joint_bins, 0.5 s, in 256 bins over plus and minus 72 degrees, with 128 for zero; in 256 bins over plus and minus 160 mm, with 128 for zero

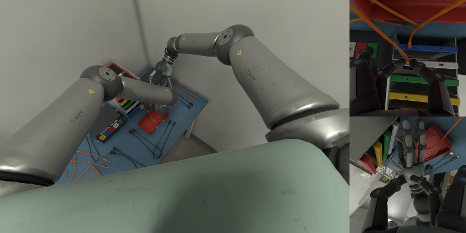R joints 91 4 -142 42 -1 78 -75, 616 4 211, -46 56 -69, -29 -83 -48, 9, tips 0 -14 145, 23 102 130, 0 13 147, -23 102 129. L joints 81 -12 -134 70 -80 -38 133, 619 91 93, 65 46 -61, -58 81 -1, 7, tips 0 13 144, 23 -78 145, 0 -11 146, -23 -78 145. Torso joints 886. Base. Camera 122 -13 754, 47 -9 -88, -19 -98 0

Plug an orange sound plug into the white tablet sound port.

128 128 128 128 128 128 128 19 128 128 128 128 128 128 128 128 128 128 128 128 132 131 132 134 127 131 127 9 128 126 129 128 108 115 128 130 129 128 108 115 128 128 128 128
